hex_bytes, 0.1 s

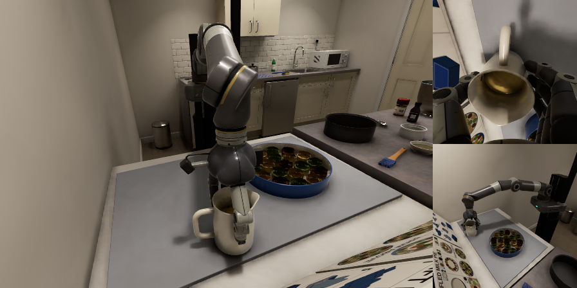R 25 343 345, 1 100 -9, -20 9 98, 85, tips 0 -56 176, 30 43 178, 0 52 178, -30 44 178. Base. Camera 435, -2 43 90, 100 4 0

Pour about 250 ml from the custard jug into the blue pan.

8008008008008008008958007F3805800800800800800800800800800800800800
